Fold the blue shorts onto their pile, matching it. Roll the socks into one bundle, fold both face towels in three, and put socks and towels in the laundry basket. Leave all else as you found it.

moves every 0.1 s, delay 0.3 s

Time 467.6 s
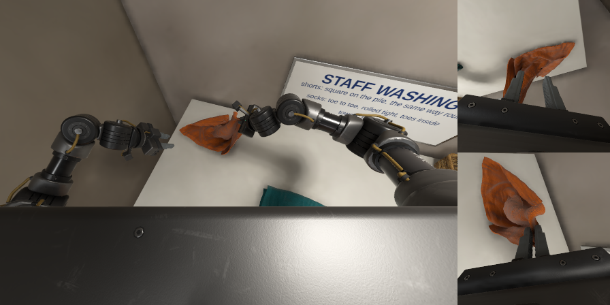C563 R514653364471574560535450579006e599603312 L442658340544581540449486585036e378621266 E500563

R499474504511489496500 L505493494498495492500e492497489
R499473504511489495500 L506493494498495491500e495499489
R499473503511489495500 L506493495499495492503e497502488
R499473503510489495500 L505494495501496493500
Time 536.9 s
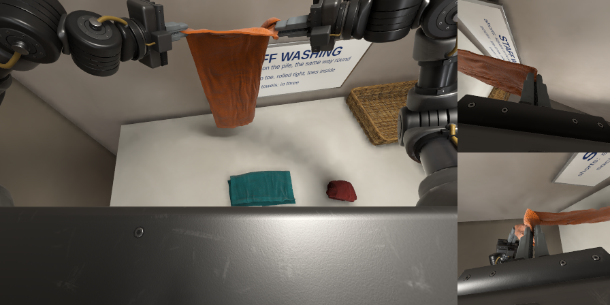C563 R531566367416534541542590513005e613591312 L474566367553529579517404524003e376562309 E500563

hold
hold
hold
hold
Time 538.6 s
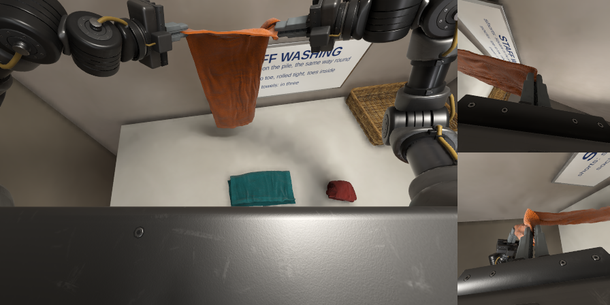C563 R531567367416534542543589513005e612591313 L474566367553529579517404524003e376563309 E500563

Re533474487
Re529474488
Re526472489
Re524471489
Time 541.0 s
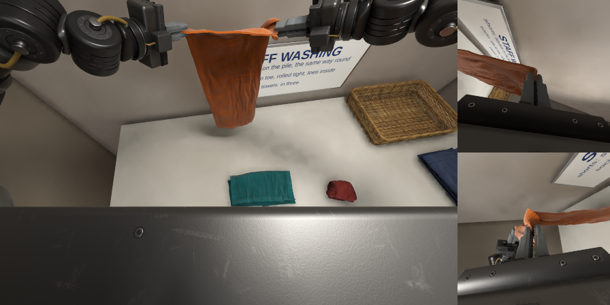C563 R531567367417534545543589513005e639532299 L474566367553529579517404524003e376562309 E500563

R499499500505509499500
R498500500505509498500
R499500500505510498500
R499500500506511497500
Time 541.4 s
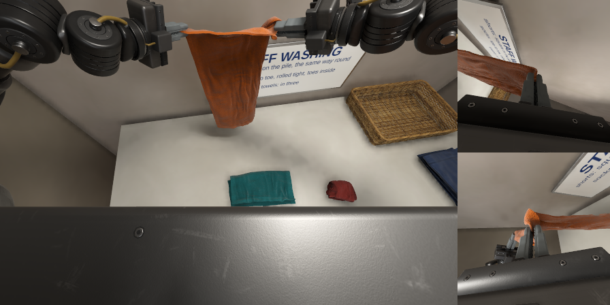C563 R530566367423531555546588514005e638533299 L474566367553529579517404524003e376562309 E500563

R499500500506511497500
R499500500506511497500
R499500500506511497500
R499500500506512496500
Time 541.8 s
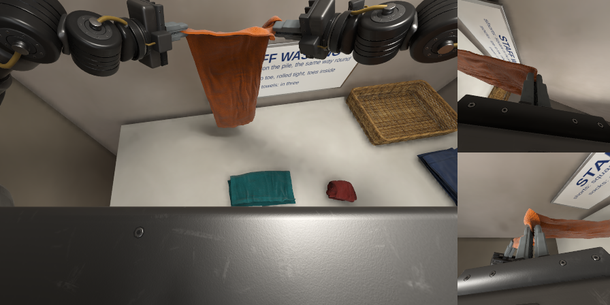C563 R530566367432529567551585514005e637532301 L474566367553529579517404524003e376562309 E500563

R496500500506511496500e479479514
R496500500505510496500e469454512
R495501499504507497500e454430509
R500500500504507496500e440421505
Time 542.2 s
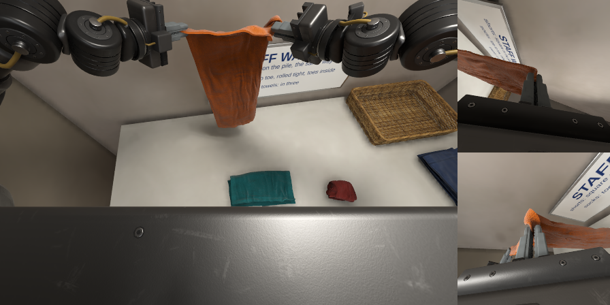C563 R529566367444526579556582513005e631529305 L474566367553529579517404524003e376562309 E500563

R504500500505508496500e447443504
R505500501504508497500e467473504
R503502500503506498500e483494506
R503501501502504498500
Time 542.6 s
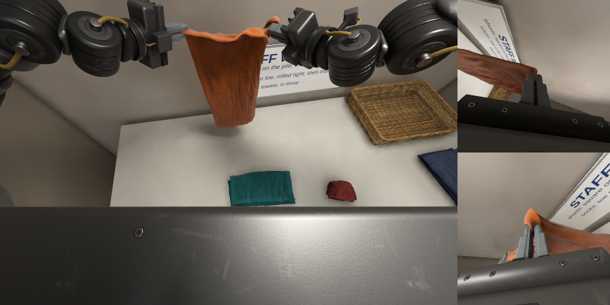C563 R529567367453523585561578512005e613504307 L474566367553529579517404524003e376563309 E500563

R503502500502503498500
R501501499502503498500
R499502498503504498500
R499501499503504498500
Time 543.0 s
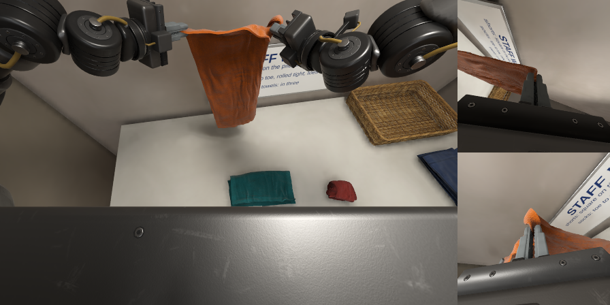C563 R529567368459521589564576511005e607502309 L474566367553530579517404524003e376562309 E500563

R500501500502503499500
hold
hold
hold
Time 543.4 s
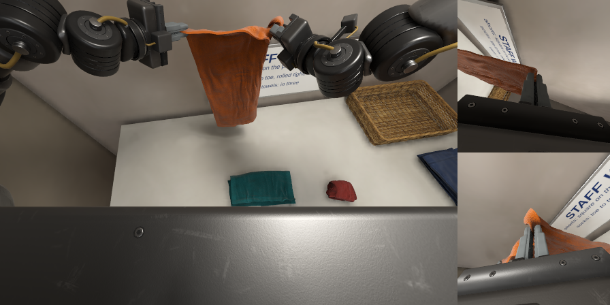C563 R530567367464519591566575511005e604502311 L474566367553529579517404524003e376563309 E500563

hold
hold
hold
hold
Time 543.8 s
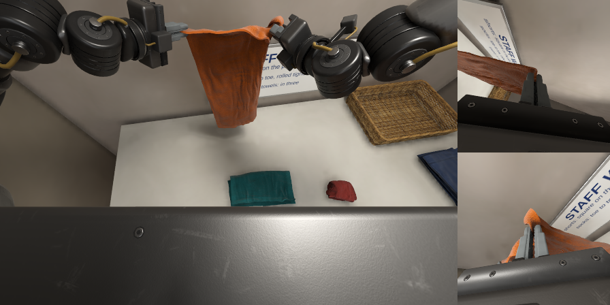C563 R530567367464519591565575511005e604502311 L474566367553529579517404524003e376563309 E500563

hold
hold
hold
R500500499
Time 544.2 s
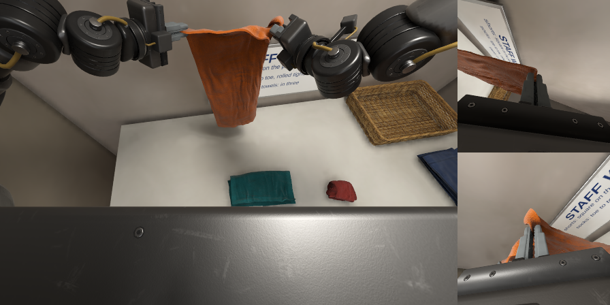C563 R530567367464519591566575510005e604502311 L474566367553529579517404524003e376563309 E500563

hold
hold
hold
hold
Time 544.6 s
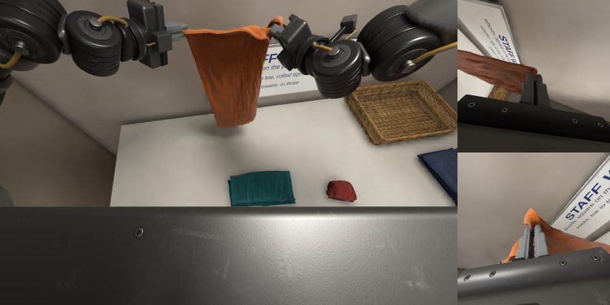C563 R530567367464519591566575511005e604503311 L474566367553529579517404524003e376563309 E500563

hold
hold
hold
hold
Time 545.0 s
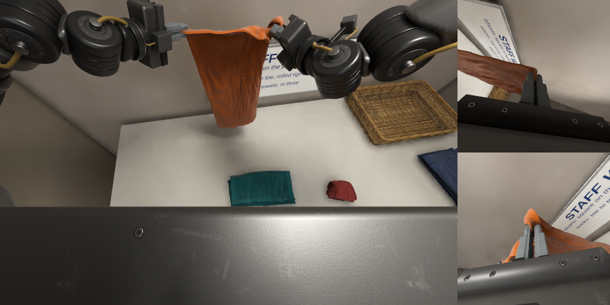C563 R530567367464519591565575511005e604503311 L474566367553529579517404524003e376563309 E500563

hold
hold
hold
hold
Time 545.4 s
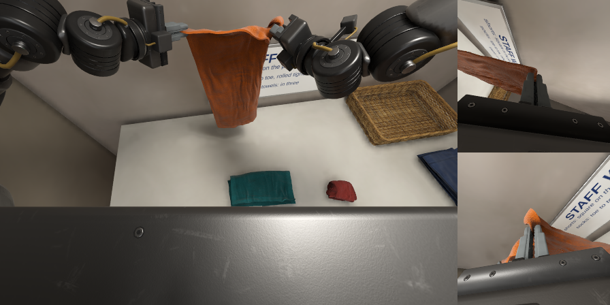C563 R530567367464519591566575511005e604503311 L474566367553529579517404524003e376563309 E500563

hold
hold
hold
hold
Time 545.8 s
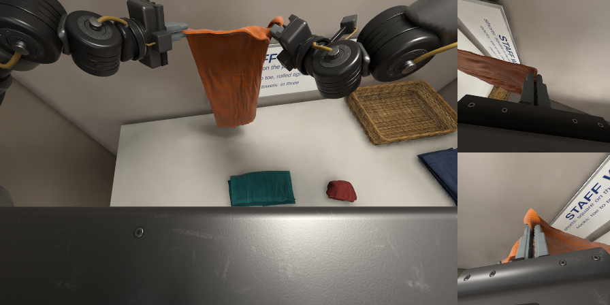C563 R530567367464519591566575511005e604503311 L474566367553529579517404524003e376563309 E500563

hold
B494500495
B482500485
B468501472
R503496492 L503496493 B455502460
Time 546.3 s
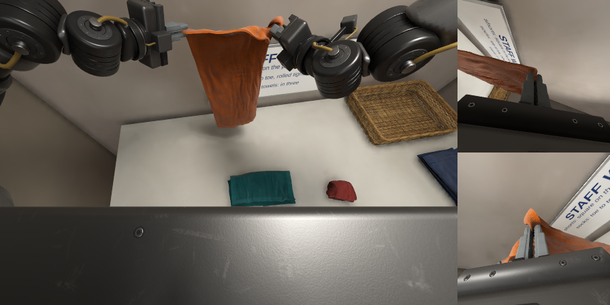C563 R530568367464519591565575511005e604503310 L474566367553529579517404524003e376563309 E500563

B445502452
L504496492 B439503448
B439503447
R499501501 B441503449
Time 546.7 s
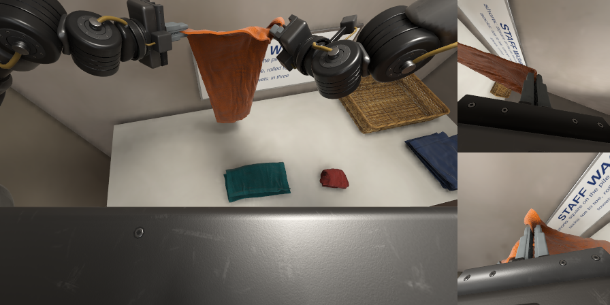C563 R530568367464519591566575510005e607502304 L475567366553530579517405525003e379562307 E500563

B449502457
R497502504 B459502466
B471501476
L499501503 B486500489
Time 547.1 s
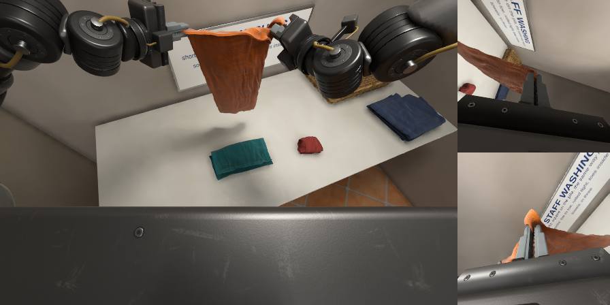C563 R530567367464518591565575511005e606504308 L474566367553529580517404524003e377563310 E500563

R499503504 L497502504 B497500495
B503500489
R498503506 L498503505 B504500479
B505500468
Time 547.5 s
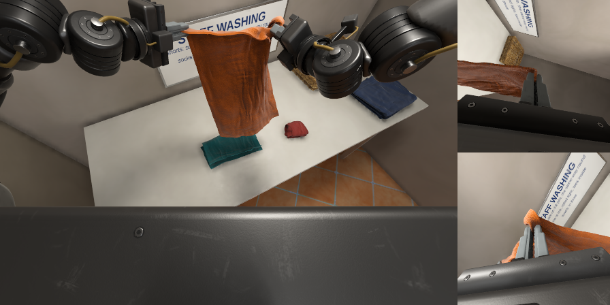C563 R530567368464518591565575511005e604503313 L474566367553529580517404524003e376563312 E500563

R505499497 L505498497 B506500460
B508500452
B509500444
L501501502 B510500437
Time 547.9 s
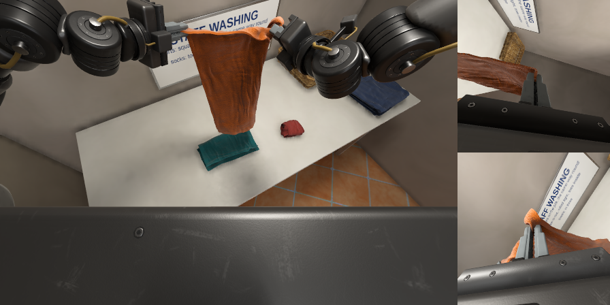C563 R530568367464519591566575510005e607503309 L474567366553529579516404524003e379562311 E500563

R500501502 B511500431
B511499427
R503500498500501500500 B512499421
B513499418
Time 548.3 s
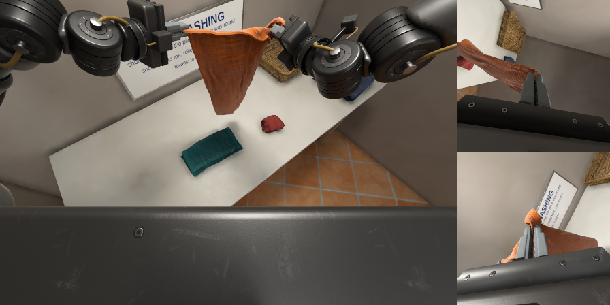C563 R530567367464519591566575511005e608503309 L475566367553529579517404524003e379562314 E500563

B514499416
R500500500 L500500500 B514499414
L500501501500501500500 B513499415
L500500500 B513499414
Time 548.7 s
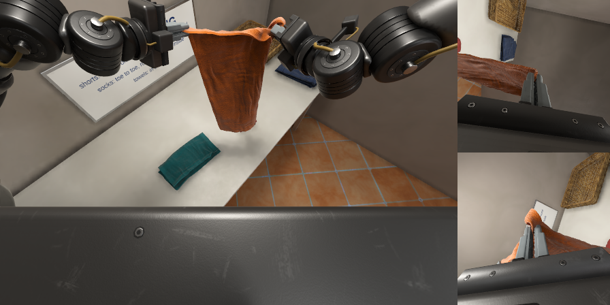C563 R530567367464519592566575510005e607503309 L475566367553529579517404524003e379562315 E500563

B513499418
B513499421
B512499424
B511499429
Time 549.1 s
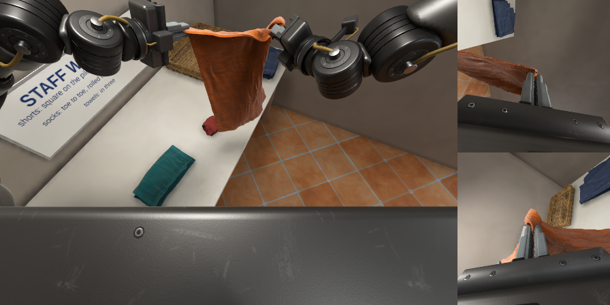C563 R530568367464519592566575510005e607502308 L475566367554529579517404524003e379563313 E500563

B510499437
R499500499 L498500499 B509500445
B508500452
B507500460
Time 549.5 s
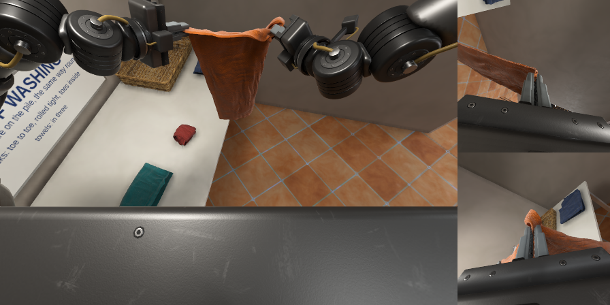C563 R530568367464519592566575510005e605502309 L475566367554529579517404524003e378563312 E500563

B505500469
R499500500 L499499499 B503500478
L498499499 B502500488
R498499499 L497499498500499500500 B503500496
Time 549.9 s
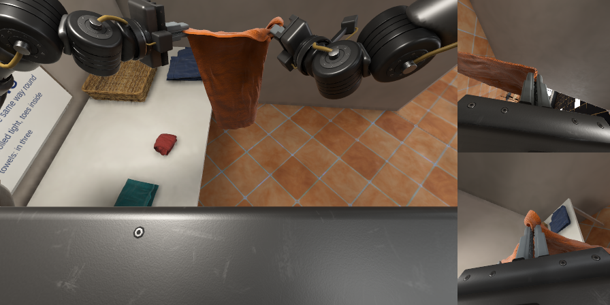C563 R530567367464519592566575510005e604502310 L475566367554529579517404524003e377563311 E500563

B507500500
B515500501
B525500501
R501503505499500500500 B534500500
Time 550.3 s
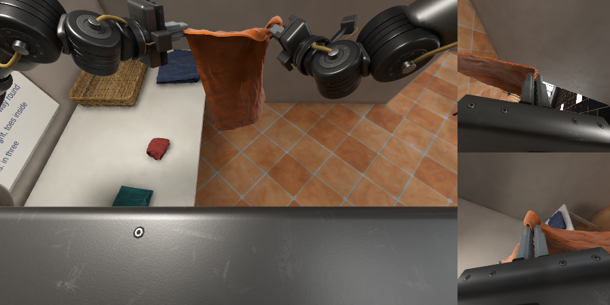C563 R530567367464518592566575511005e603502312 L474566367553529579516404524003e376563310 E500563

B541500500
B548500500
B554500500
B560500500
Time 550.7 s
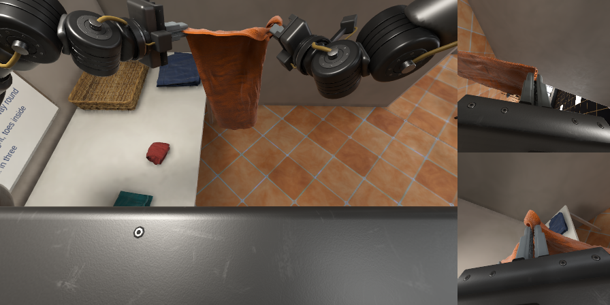C563 R530567367464518592566575511005e603502315 L474566367553529580516404524003e376563313 E500563

B564500500
B568500500
B571500500
B570500500
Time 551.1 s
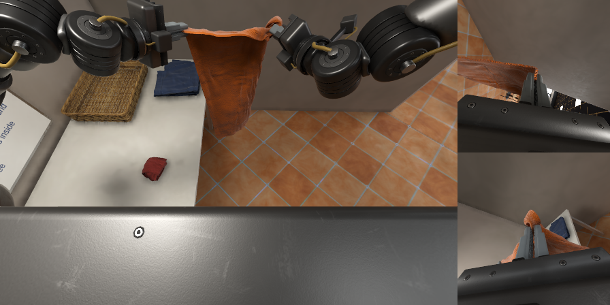C563 R530567367464519591566575511005e603502315 L474566367553529580516404524003e376563314 E500563

B570500500
B569500500
B568500500
B563500500
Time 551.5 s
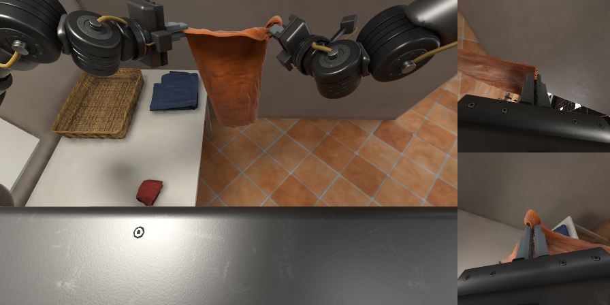C563 R530568367464519591566575510005e603502314 L474567366553530579516404525003e376563312 E500563

B558500500
B552500500
B546500500
B538500501
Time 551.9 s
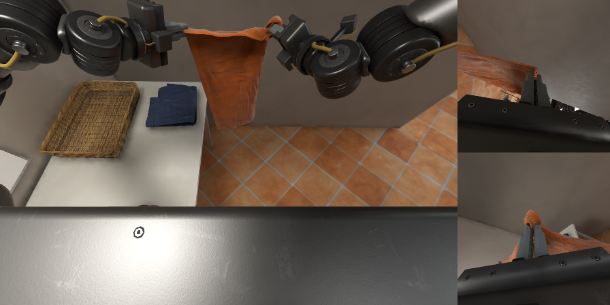C563 R530568367464519591566575510005e603502313 L474566367553530579516404525003e376563312 E500563

B530500501
B521500500
B512500500
B505500501
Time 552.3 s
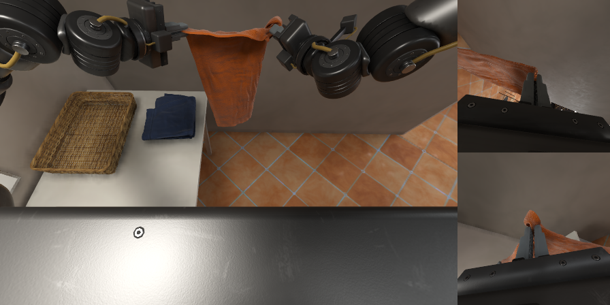C563 R530568367464519591566575510005e603502312 L474567366553530579516404525003e376563310 E500563

B501500506
B501500514
B503500523
R498501501 B504500531
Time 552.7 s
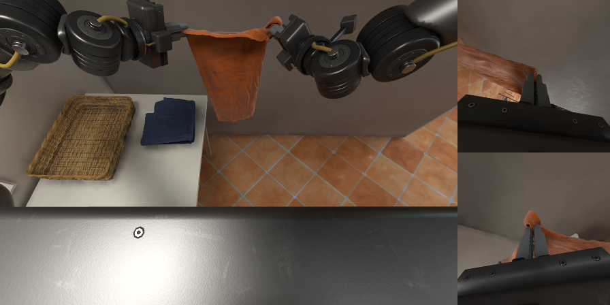C563 R530568367464519591566575510005e603502311 L474566367553530579516404525003e376563308 E500563

L497502503 B505500539
R498501502 B506500546
B507500553
B508500559
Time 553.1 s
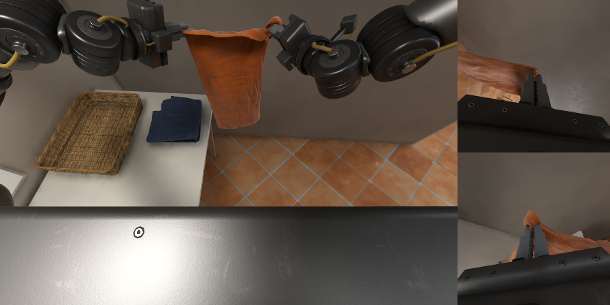C563 R530567367464519591566575510005e601502313 L474566367553529579516404524003e374563308 E500563

R499499498 L499499498 B509500565
R498499500500499500500 B510500570
B510501574
B511501579
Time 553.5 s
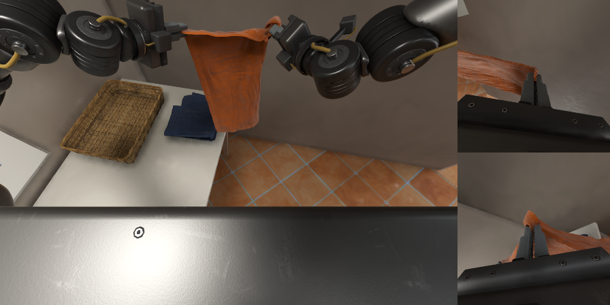C563 R529568367464519591566575510005e600501315 L474566367553529579516404524003e373563307 E500563

B511501583
L498499499 B511501584
B511501586
R499499499 B512501587
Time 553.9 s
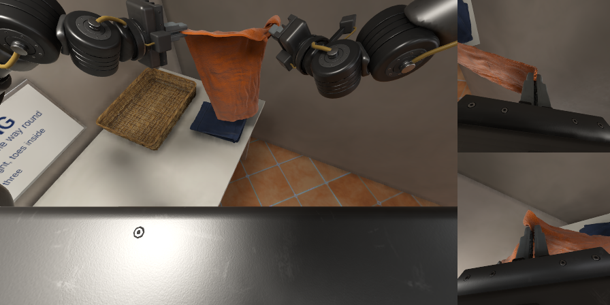C563 R529568367463519591565575511005e600502314 L474566366553530579517404524003e373563305 E500563

B512501586
L500500499 B512501585
R500499499501500500500 B511501585
B511501582
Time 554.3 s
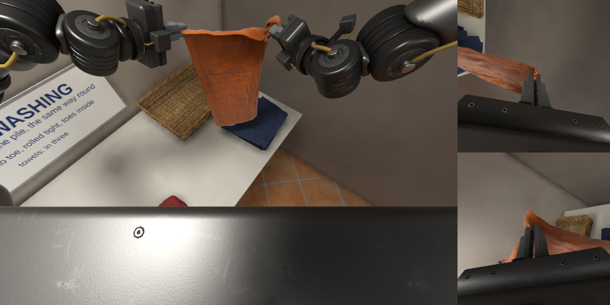C563 R529568367463519591566575511005e600502315 L474566367553529579517404524003e373563306 E500563

B510501579
B510501575
B509501569
R501499499 B509501564
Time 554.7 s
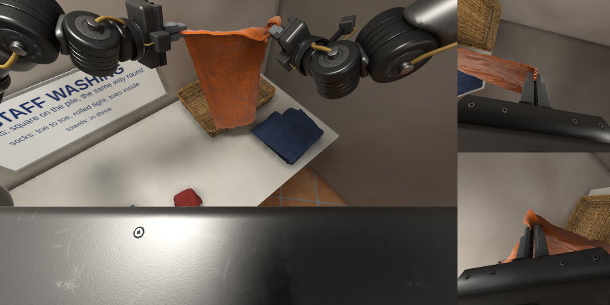C563 R529568367464519591566575511005e601503315 L474566366553529579517404524003e373563305 E500563

L502500500 B508501558
B507501552
B506500544
B505500537
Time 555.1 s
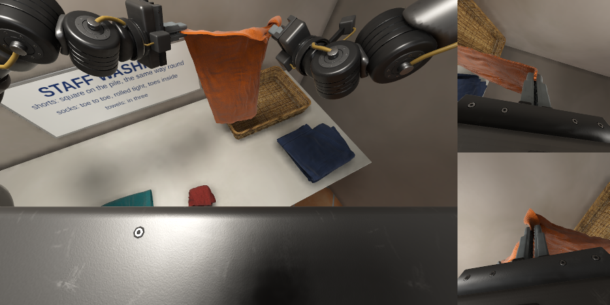C563 R529568367464519591566575511005e603504314 L474566366553529579517404524003e374563307 E500563

R501499499 B504500530
B503500522
B502500513
R502498500 L503499500 B502500507
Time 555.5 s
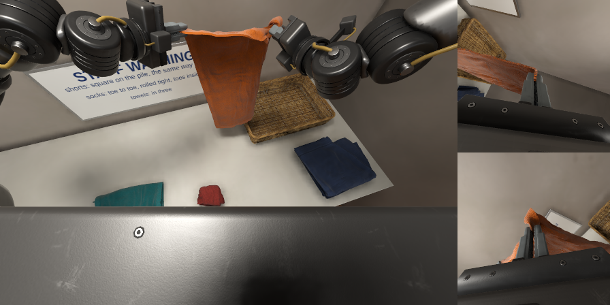C563 R529568367464519591566575511005e604504313 L474566367553529579517404524003e375563308 E500563

B505500512
B513501528
R498500501 L498501501 B522501546
B529502558
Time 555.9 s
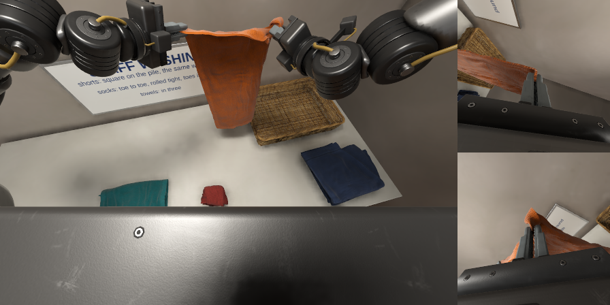C563 R530568367464519591566575511005e605504313 L474566367553529579517404524003e376563309 E500563

R493502506 B531502561
L496502503 B529502558
L499499498 B524501547
B516501533
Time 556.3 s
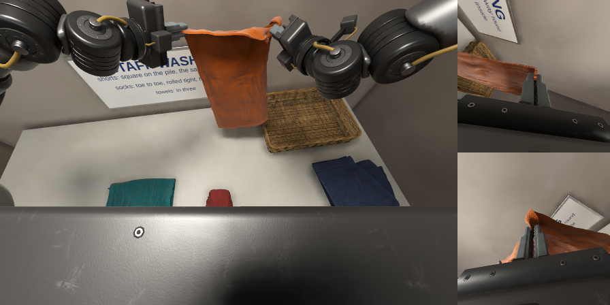C563 R529567367463518591565575511005e602504316 L474566367553529580517404524003e373563308 E500563

R504496493 L504496493 B507500515
R505497495 L505497495
hold
R501499500500500500500 L502500500
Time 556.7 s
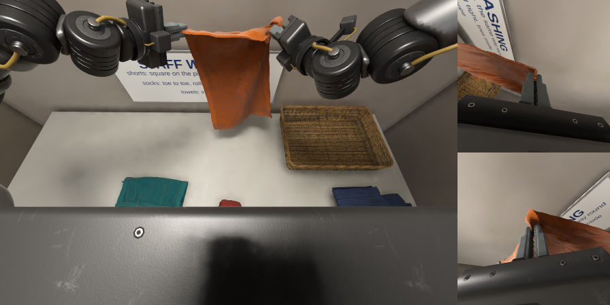C563 R530568367464519591566575511005e605503311 L474567366553530579516404524003e376563308 E500563

R498500501
hold
R498500500
hold
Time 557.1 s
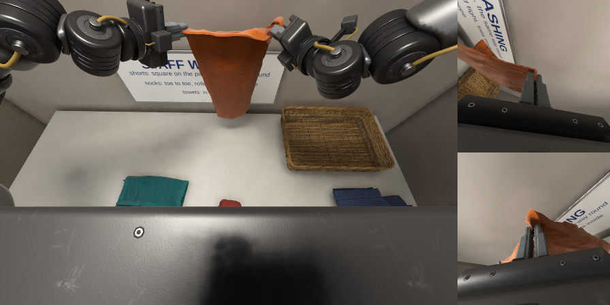C563 R530567367464519591565575511005e604503312 L474566367553529580517404524003e375563310 E500563

hold
hold
hold
R499500500
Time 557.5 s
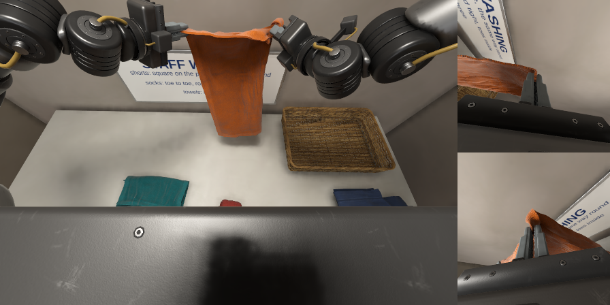C563 R530568367464519591566575511005e605503311 L474566367553529579517404524003e376563309 E500563

hold
hold
hold
hold
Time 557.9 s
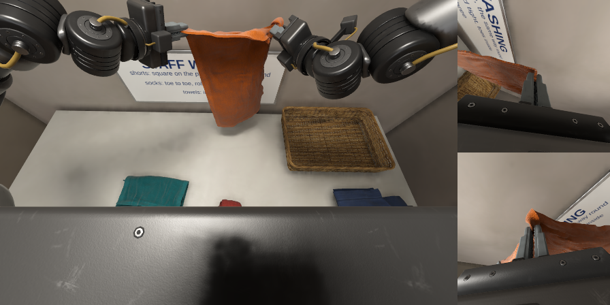C563 R530568367464519591566575511005e605504311 L474566367553529579517404524003e376563309 E500563

hold
hold
hold
hold
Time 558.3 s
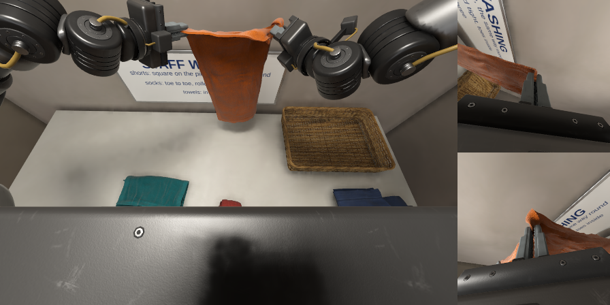C563 R530568367464519591566575511005e605504312 L474566367553529579517404524003e376563309 E500563

hold
R500499500
hold
hold
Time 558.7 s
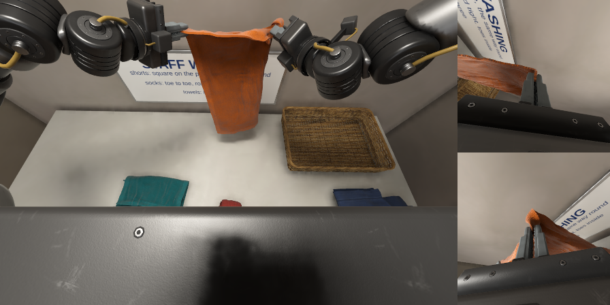C563 R530568367464519591566575511005e605504311 L474566367553529579517404524003e376563309 E500563

hold
hold
hold
hold
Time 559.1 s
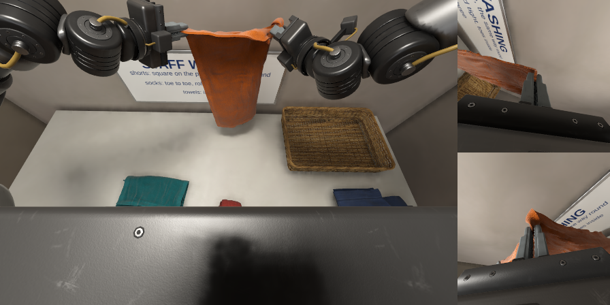C563 R530568367464519591566575511005e605504311 L474566367553529579517404524003e376563309 E500563

hold
hold
hold
hold
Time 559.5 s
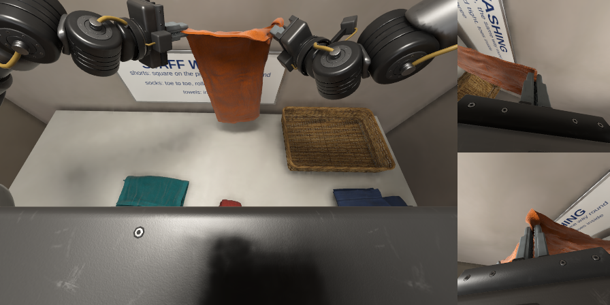C563 R530568367464519591566575511005e605504312 L474566367553529579517404524003e376563309 E500563

hold
hold
hold
hold
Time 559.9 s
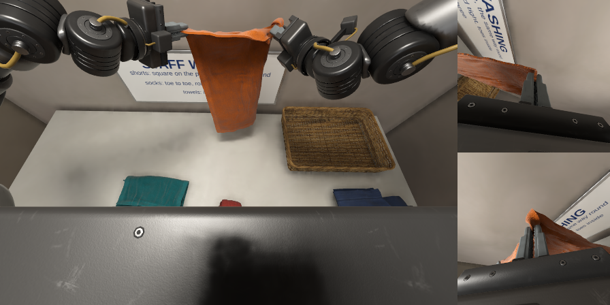C563 R530568367464519591566575511005e605504312 L474566367553529579517404524003e376563309 E500563

hold
hold
hold
hold
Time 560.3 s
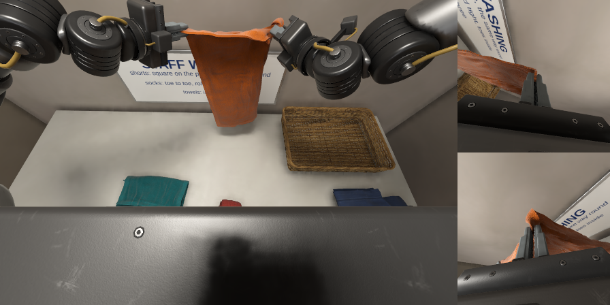C563 R530568367464519591566575511005e605504312 L474566367553529579517404524003e376563309 E500563

hold
hold
hold
hold
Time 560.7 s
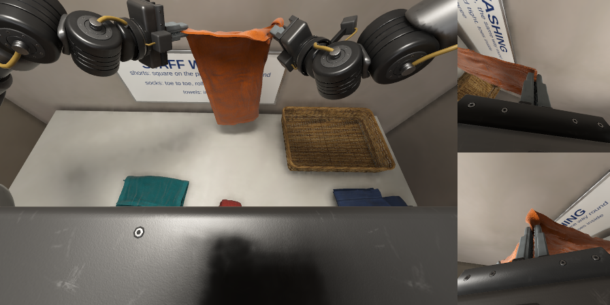C563 R530568367464519591566575511005e605504312 L474566367553529579517404524003e376563309 E500563

hold
hold
hold
hold
